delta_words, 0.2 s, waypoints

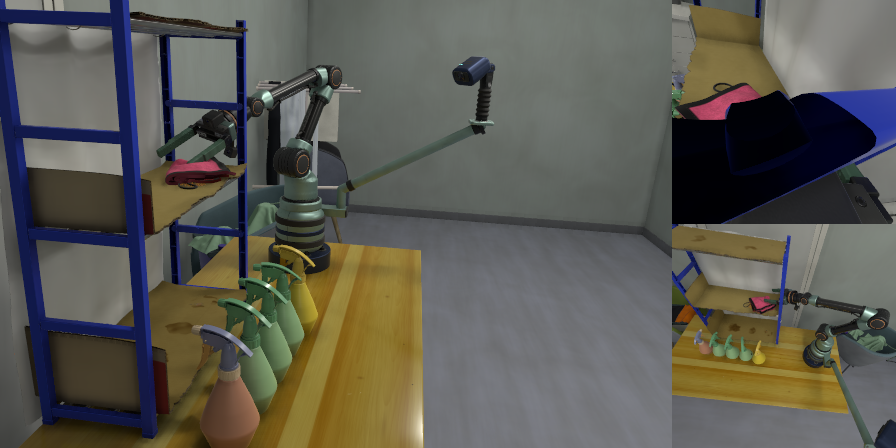R -320 216 1124, -54 40 -74, -84 -15 53, 79. Camera 570, 1 30 96, 100 -4 0

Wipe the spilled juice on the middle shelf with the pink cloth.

R left 2 near 11 tipnear 1 ccw 1 tipleft 1 open 1
